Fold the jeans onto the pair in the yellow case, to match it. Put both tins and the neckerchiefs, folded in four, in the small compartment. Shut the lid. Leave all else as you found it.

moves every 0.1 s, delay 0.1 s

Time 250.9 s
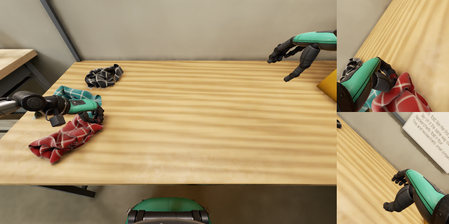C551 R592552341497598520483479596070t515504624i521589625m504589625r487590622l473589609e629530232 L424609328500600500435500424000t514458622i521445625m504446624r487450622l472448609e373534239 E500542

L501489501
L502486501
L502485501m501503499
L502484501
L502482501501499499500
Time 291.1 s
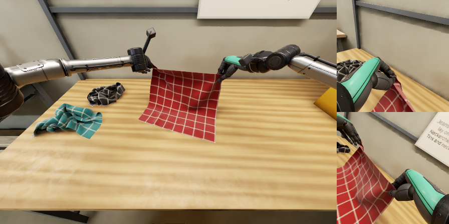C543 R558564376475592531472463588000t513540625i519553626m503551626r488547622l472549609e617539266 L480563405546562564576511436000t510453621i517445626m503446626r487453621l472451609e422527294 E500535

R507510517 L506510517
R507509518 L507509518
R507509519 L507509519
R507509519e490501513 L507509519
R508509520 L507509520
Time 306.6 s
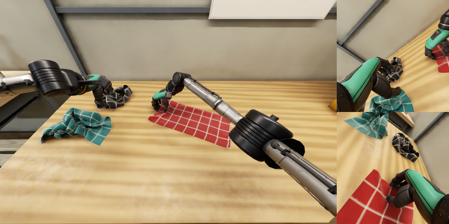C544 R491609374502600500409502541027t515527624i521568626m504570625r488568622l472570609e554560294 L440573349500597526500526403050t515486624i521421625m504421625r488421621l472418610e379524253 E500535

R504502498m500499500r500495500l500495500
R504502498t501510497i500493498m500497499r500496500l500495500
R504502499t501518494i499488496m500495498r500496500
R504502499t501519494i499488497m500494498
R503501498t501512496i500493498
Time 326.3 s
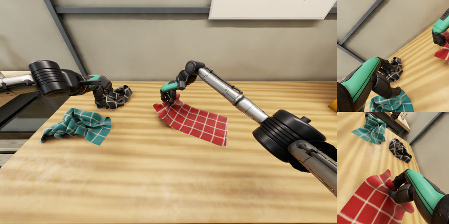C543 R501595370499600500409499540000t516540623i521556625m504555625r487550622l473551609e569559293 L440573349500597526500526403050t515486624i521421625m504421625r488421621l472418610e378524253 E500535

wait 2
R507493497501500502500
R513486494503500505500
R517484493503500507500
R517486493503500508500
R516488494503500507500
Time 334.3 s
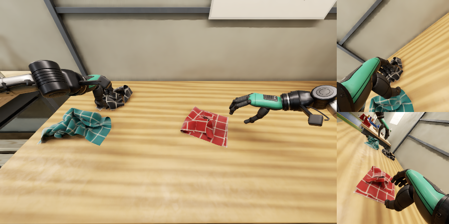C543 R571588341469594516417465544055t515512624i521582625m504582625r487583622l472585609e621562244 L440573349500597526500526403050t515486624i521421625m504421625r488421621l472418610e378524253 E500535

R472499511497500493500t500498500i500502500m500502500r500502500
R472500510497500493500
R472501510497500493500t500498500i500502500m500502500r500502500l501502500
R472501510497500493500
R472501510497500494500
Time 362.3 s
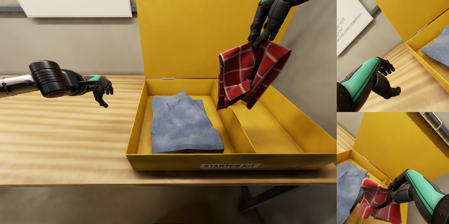C543 R560521343498599514491486599000t516539624i523552626m504552626r487547622l473549609e609538275 L440573349500597526500526403050t515486624i521421625m504421625r488421621l472418610e378524253 E500535

B499489500
B499493500
B499496500
hold
hold
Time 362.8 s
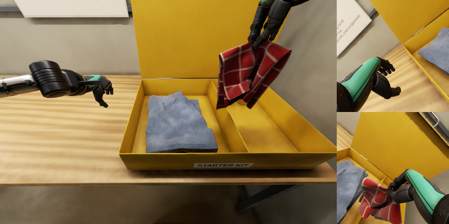C543 R560521343498599514491486599000t516539624i523552626m504552626r487547622l473549609e609538276 L440573349500597526500526403050t515486624i521421625m504421625r488421621l472418610e378524253 E500535

hold
hold
hold
hold
hold
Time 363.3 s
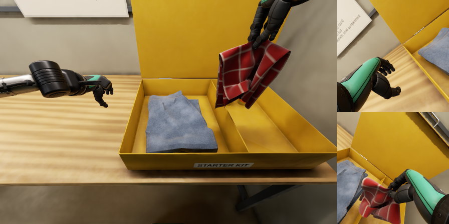C543 R560521343498599514491486599000t516539624i523552626m504552626r487547622l473549609e609538276 L440573349500597526500526403050t515486624i521421625m504421625r488421621l472418610e378524253 E500535

hold
hold
hold
hold
hold
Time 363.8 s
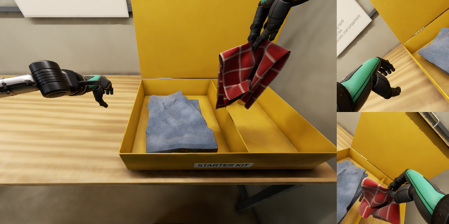C543 R560521343498599514491486599000t516539624i523552626m504552626r487547622l473549609e609538276 L440573349500597526500526403050t515486624i521421625m504421625r488421621l472418610e378524253 E500535

hold
hold
hold
hold
hold
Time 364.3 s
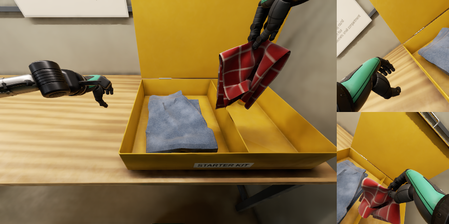C543 R560521343498599514491486599000t516539624i523552626m504552626r487547622l473549609e609538276 L440573349500597526500526403050t515486624i521421625m504421625r488421621l472418610e378524253 E500535

hold
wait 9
R503500498
R517500492500499500500
R533500485499498500500
R540500481499498500500
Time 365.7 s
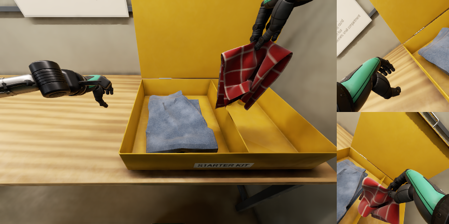C544 R565521340499599513490486599000t516539624i523552626m504552626r487547622l473549609e614539270 L440573349501597525500525403050t515486624i521421625m504421625r488421621l472418610e379524253 E500535

R539501481499498500500
R536502482
R534502484499498500500
R531503485499498500500
R528504486499498500500
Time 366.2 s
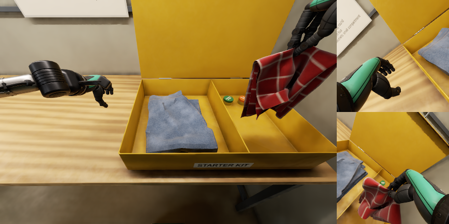C543 R584522331498599512487488598000t516539624i523552626m504552626r487547622l473549609e624539253 L440573349501597526500526403050t515486624i521421625m504421625r488421621l472418610e378524253 E500535

R525505488499498499500
R521505489499498499500
R516505491499498500500e508487470
R513506493499498500500e506484470
R510510493498499500500e504482470
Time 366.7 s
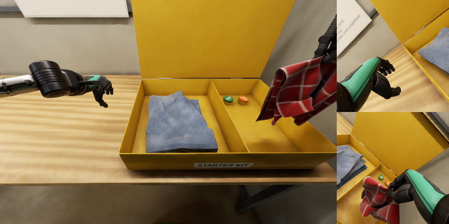C543 R596525325498599511483489598000t516539624i523552626m504552626r487547622l473549609e628534237 L440573349500597526500526403050t515486624i521421625m504421625r488421621l472418610e378524253 E500535

R506514494498499500500
R504520494498499499500
R504525493
R503530491499499500500
R502532491498499500500
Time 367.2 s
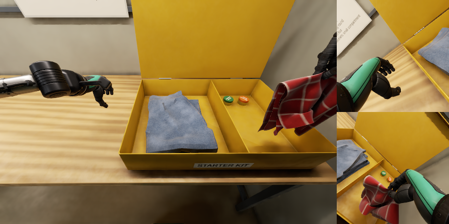C543 R599536322499600507481493598000t516539624i523552626m504552626r487547622l473549609e628520219 L440573349500597525500525403050t515486624i521421625m504421625r488421621l472418610e378524253 E500535

R501533493498499500500
R501533495498499500500
R501531496
R500527497498499500500
R500523500
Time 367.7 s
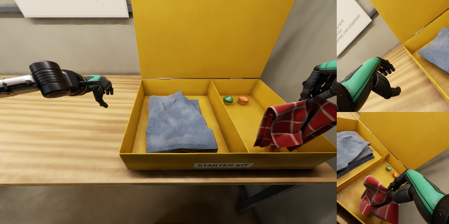C543 R599554319499600504479496598000t516539624i523552626m504552626r487547622l473549609e626517213 L440573349500597526500526403050t515486624i521421625m504421625r488421621l472418610e378524253 E500535

R500521504499500499500
R500519507498500499500
R499518510
R500517512499500500500
R500517513499500500500
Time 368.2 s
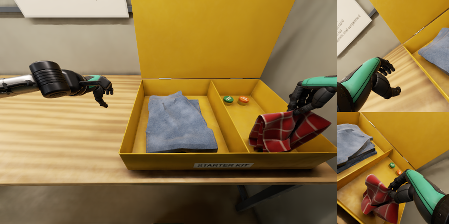C543 R599564322500600501479499598000t516539624i523552626m504552626r487547622l473549609e628520218 L440573349500597526500526403050t515486624i521421625m504421625r488421621l472418610e378524253 E500535

R499516513498501499500
R499516513498501499500
R499516514498501499500
R500517515498501499500
R499516517498501500500
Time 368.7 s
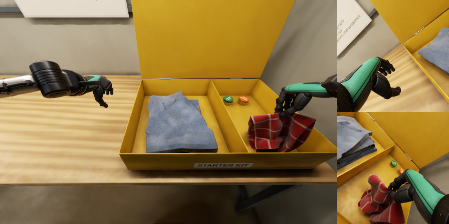C543 R599573330501600497480503598000t516539624i523552626m504552626r487547622l473549609e629529228 L440573349500597526500526403050t515486624i521421625m504421625r488421621l472418610e378524253 E500535

R499516517498501500500
R499516517498501499500
R499515517498501499500
R498514517498501499500
R499514517498501499500
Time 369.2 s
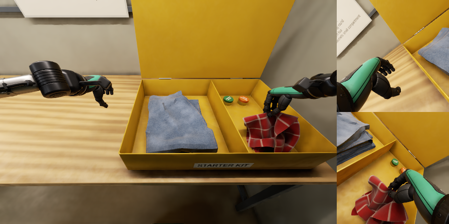C543 R599582339501600493482508598000t516539624i523552626m504552626r487547622l473549609e628541240 L440573349500597526500526403050t515486624i521421625m504421625r488421621l472418610e378524253 E500535

R499514516498501499500
R499513516498502499500
R499512516498502500500
R499512515498502500500
R499512515498502499500
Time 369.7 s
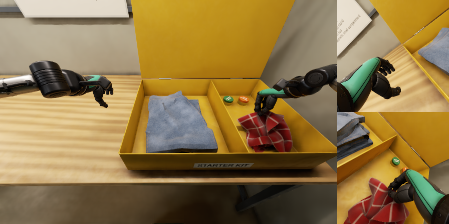C543 R598589348501599488484512598000t516539624i523552626m504552626r487547622l473549609e623550250 L440573349500597526500526403050t515486624i521421625m504421625r488421621l472418610e378524253 E500535

R499512515498502499500
R499512515498502499500
R500511515
R500511514498502499500
R499511514498502500500
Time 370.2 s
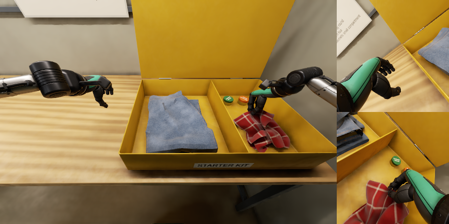C543 R598596356502599484488516598000t516539624i523552626m504552626r487547622l473549609e618556259 L440573349500597526500526403050t515486624i521421625m504421625r488421621l472418610e378524253 E500535

R499511514498502500500
R500510513498502499500
R500510512497501499500
R500510512497501499500
R500509513497502499500
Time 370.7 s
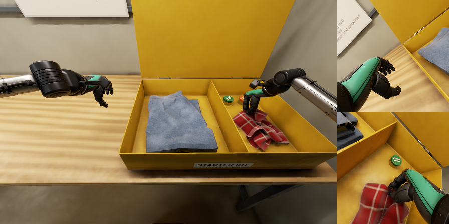C543 R598601363502598478491522597000t516539624i523552626m504552626r487547622l473549609e611558268 L440573349500597526500526403050t515486624i521421625m504421625r488421621l472418610e378524253 E500535

R500508512
R499505507499501500500
hold
hold
R500500499
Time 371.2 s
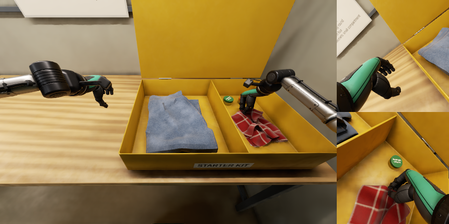C543 R598604367502597476493524597000t516539624i523552626m504552626r487547622l473549609e608559271 L440573349500597526500526403050t515486624i521421625m504421625r488421621l472418610e378524253 E500535

hold
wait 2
R500500500t501518493i497488495m500493497r500501500l499501500
Rt500511496i498494497m500497498r500504500l499505500
R500501500t500498500i499505500m500505499r500509500l498511500
R500501501t500499500i500503499m500503499l500506500
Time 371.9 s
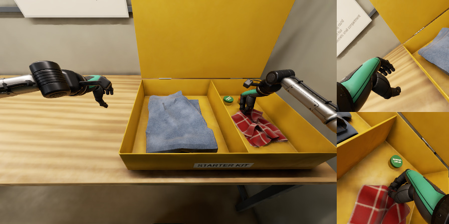C543 R598604367502597476493524597000t515539624i521553626m504553626r487549622l472551609e608559271 L440573349500597526500526403050t515486624i521421625m504421625r488421621l472418610e378524253 E500535

Rt500492501i500508499m500508499r501507499l500510500
R500499501t500495501i500504500m500504500r500504500l501504500
R500500502t500492500i500507500m500507500r500508500l500507500
R500498502t500498500i500502500m500502500r500505500l501503500
R500491504502500500500t500493500i500507500m500507500r500508500l500508500
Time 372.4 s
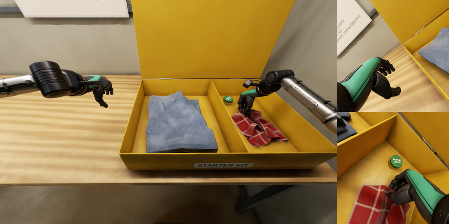C543 R598605368502597476493524597014t515532624i521561625m504562625r487561622l472563609e607559272 L440573349500597526500526403050t515486624i521421625m504421625r488421621l472418610e378524253 E500535

R500482506504500500500t500498500i500502500m500502500r500503500l500503500
R500475506505500500500t500494500i500506500m500506500r500506500l500507500
R500470505505500500500t500498500i500502500m500502500r500502500l500502500
R501471502t500494500i500506500m500506500r500505500l500505500
R502475498502501501500t500498500i500502500m500502500r500502500l500501500
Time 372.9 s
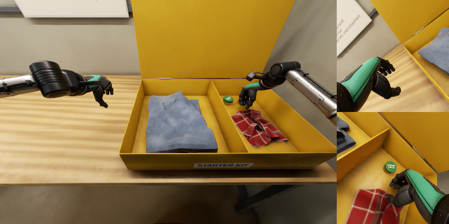C543 R598593370502599483493517598026t515526624i521567625m504568625r487568622l472570610e608556272 L440573349500597526500526403050t515486624i521421625m504421625r488421621l472418610e378524253 E500535

R502477494502502501500t500495500i500505500m500505500r500505500l500505500
R503478490502502500500t500498500i500502500m500502500r500502500l500502500e512491490
R504478486502501500500t500495500i500504500m500504500r500504500l500504500
R505478483502501500500t500497500i500502500m500502500r500502500
R507478480502502500500t500496500i500504500m500504500r500504500l500504500
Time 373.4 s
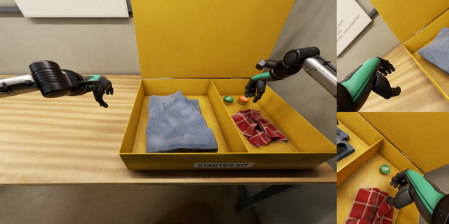C543 R599581365501599487495513599037t515521624i521573625m504573625r487573622l472575610e614551266 L440573349500597526500526403050t515486624i521421625m504421625r488421621l472418610e378524253 E500535

R507479476i500502500m500502500r500502500
R508480473501501501500t500496500i500503500m500503500r500504500l500504500
R509481470502502501500t500498500r500502500l500502500
R510482466t500496500i500503500m500503500r500504500l500503500
R509483465501501500500
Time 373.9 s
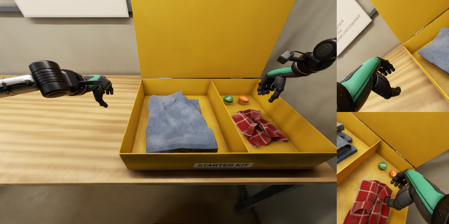C543 R604571351500600491499509600045t515517624i521577625m504577625r487578622l472580610e624546251 L440573349500597526500526403050t515486624i521421625m504421625r488421621l472418610e378524253 E500535

R506489477t500498500i500502500m500502500r500502500
hold
hold
hold
hold
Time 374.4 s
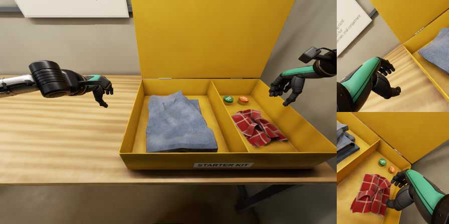C543 R606567343500600491499509600050t515514624i521579625m504579625r487580622l472582610e626543245 L440573349500597526500525403050t515486624i521421625m504421625r488421621l472418610e378524253 E500535

R500499499
R500499498
hold
hold
hold
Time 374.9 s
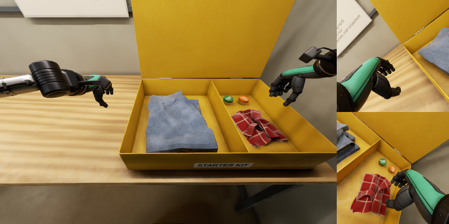C543 R606567343500600491499509600050t515514624i521579625m504579625r487580622l472582610e626542245 L440573349500597526500526403050t515486624i521421625m504421625r488421621l472418610e378524253 E500535

R499500497501493501500t501503500i500499500m500499500r500499500l500499500
R499500494501485501500t501508500i500496500m500498500r500497500l500498500
R499501492501481501500t500502500i500499500m500499500
R499503492502481501500t500507499i500496500m500498500r500497500l500497500
R498505493502481501500t500499500i500498500m500498500l501500500
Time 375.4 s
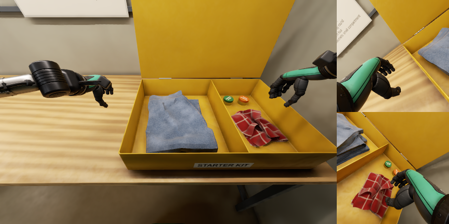C543 R605568340501600493474507596043t515519624i521577625m504578625r487577622l472579610e627541242 L440573349500597526500526403050t515486624i521421625m504421625r488421621l472418610e378524253 E500535

R499505494501481501500t500502500m500499500r500497500l501497500
R499506494501481502500t500508499i500495499m500497500
R498507494501481502500t500501500i500498500m500496500r500497500
R499508493501482501500t500503500i500497500m500498500l500498500
R499508493501482501500t500498500m500499500r500498500l500500499
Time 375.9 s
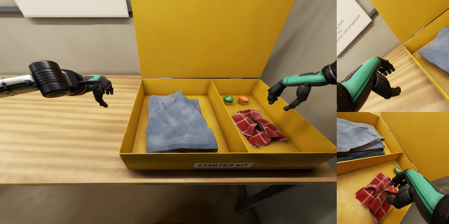C543 R604572337501600496442504582034t515524624i521572625m504573625r487573622l473576610e628540240 L440573349500597526500526403050t515486624i521421625m504421625r488421621l472418610e378524253 E500535

R499509494501481501500t500501500i500499500r500498500l500497500
R498510494501481501500t500506499i500497500m500498500r500497500l500497500
R498510495501481501500t500500501i500499500m500496500r500498500
R499509495501481501500t500503500i500497500m500498500r500498500l500497500
R499510495501481501500t500498501i500499500m500499500l500499500
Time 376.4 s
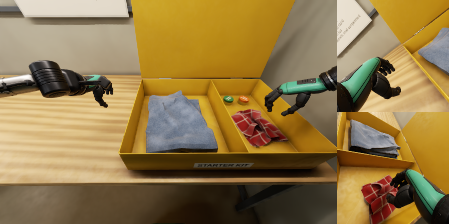C543 R603577334501600499417501556029t515526624i521569625m504571625r487570622l473572609e627544243 L440573349500597526500526403050t515486624i521421625m504421625r488421621l472418610e378524253 E500535

R499511494501482501500t500501500r500497500l500497500e497506508
R498512494500482501500t500508498i500496499m500497499r500498500e497505508
R499512495500482501500t500502500i500497500m500495500r500497500l500497500
R499515496500483500500t500503499i500499500m500499500
R499516496500483500500t500498501m500500501r500498500l500498500
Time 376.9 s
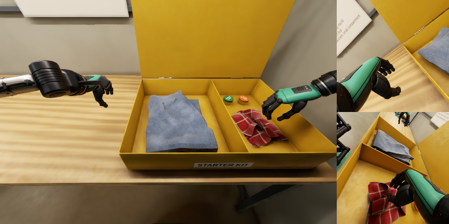C544 R603583332500600500403500526022t515530624i521566625m504567625r487567622l473569609e625548247 L440573349500597526500526403050t515486624i521421625m504421625r488421621l472418610e378524253 E500535

R498518495500483500500
R499519495500482500500t500504500i500497500m500498500r500498500l500497500
R499521495499482500500t500501501i500499501
R499520496499484500500t500502500i500499500
R499512498500490500500t501509498i500496499m500496499
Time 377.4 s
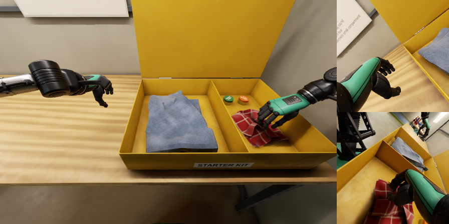C544 R602594330500600500400500494020t515531625i521565626m504567625r487564622l473566609e621553253 L440573349500597526500526403050t515486624i521421625m504421625r488421621l472418610e378524253 E500535

Rt500501500i500498500m500499500
Rt500497500m500498500
hold
R500500500
hold
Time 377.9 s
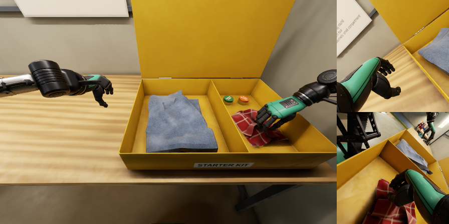C544 R602595330500600500400500491018t515530624i521563626m504564625r487564622l473566609e621554254 L440573349500597526500526403050t515486624i521421625m504421625r488421621l472418610e378524253 E500535

R500501501
R500501501
hold
hold
R496505499
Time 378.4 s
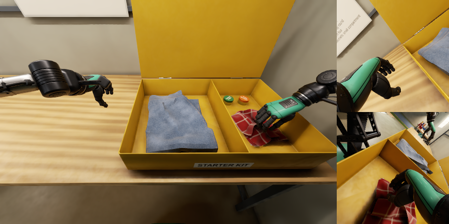C544 R602595330500600500400500491019t515530624i521563626m504564625r487564622l473566609e621554254 L440573349500597526500526403050t515486624i521421625m504421625r488421621l472418610e378524253 E500535

R493511498
R493513498
R495512499
R497511499
R499511499
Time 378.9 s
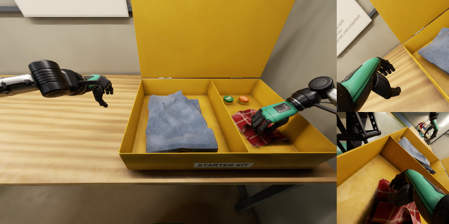C544 R599602329500600500400500491019t515530624i521563626m504564625r487564622l473566609e620556253 L440573349500597526500526403050t515486624i521421625m504421625r488421621l472418610e378524253 E500535

R500511500
R500510500
R500508500
R501505500t500497500i500503499m500503500r500503500l500504500
R502502500i500503499
